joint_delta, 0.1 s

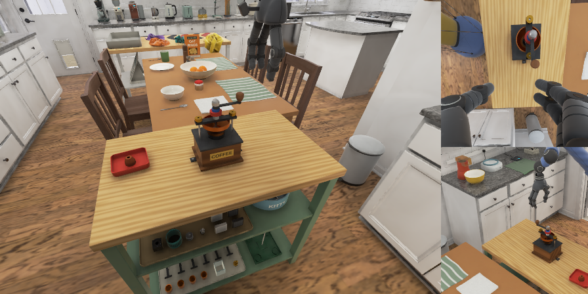R joints 145 24 -128 97 -75 47 142, 739 -159 346, 0 1 -100, 98 18 0, 80, tips 0 -52 177, 15 50 178, -15 51 178. Torso joints 497. Base. Head -3 38. Camera 141 -8 526, 79 -3 -62, -4 -100 0

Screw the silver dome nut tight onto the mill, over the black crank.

R511506490496484506475501t500500500i500500501m500500500 B500500500 E501500
